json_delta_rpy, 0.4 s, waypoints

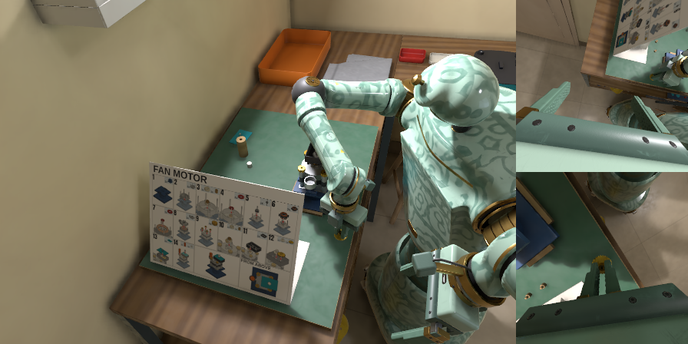R 397 31 894, 0 0 -100, -63 78 0, 11. L 401 340 1135, 43 -26 -86, -50 -87 1, 110. Base. Camera 617 565 1728, -3 -70 -72, -98 15 -11

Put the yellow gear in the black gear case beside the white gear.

{"right": {"position": {"x": 0.5, "y": -65.1, "z": 91.3}, "rotation": {"roll": 0.2, "pitch": -0.1, "yaw": -42.4}, "grip": 0.08}, "left": {"position": {"x": -0.1, "y": -0.6, "z": 0.2}, "rotation": {"roll": 0.1, "pitch": 0.0, "yaw": 0.0}}}
